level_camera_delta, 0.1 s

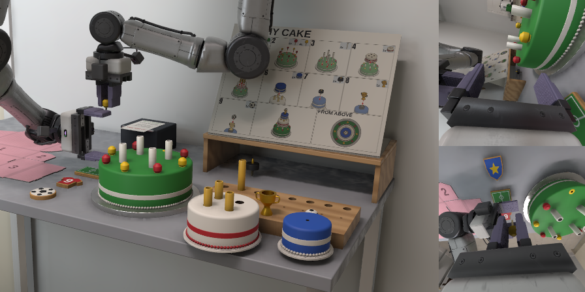R -251 277 1381, 0 100 0, 92 0 -39, 17. L -261 355 1349, 92 0 -39, 0 100 0, 94. Base. Camera 465, 1 26 96, 100 -4 0

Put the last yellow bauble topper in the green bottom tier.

R530502492500500500498 L500500500 B500500500
